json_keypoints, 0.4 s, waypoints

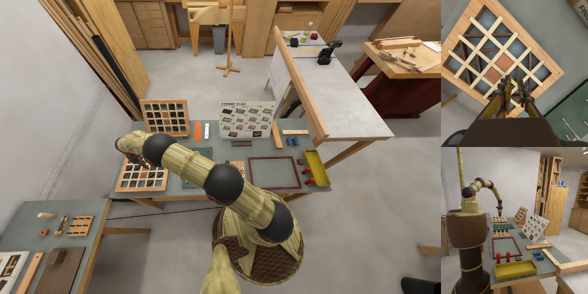R 534 580 959, 2 0 -100, 57 -82 1, 16. Base. Camera 45 187 1890, 48 -11 -87, -22 -98 1
{"arm": {"points": [531.5, 580.3, 1079.0, 523.5, 594.4, 958.8, 543.7, 565.1, 959.3]}, "base": [0.0, 0.0, 0.000]}

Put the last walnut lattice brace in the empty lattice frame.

{"arm": {"points": [514.2, 595.2, 1170.9, 490.2, 631.9, 1050.6, 540.9, 558.3, 1051.2]}, "base": [-0.1, -0.1, 0.000]}
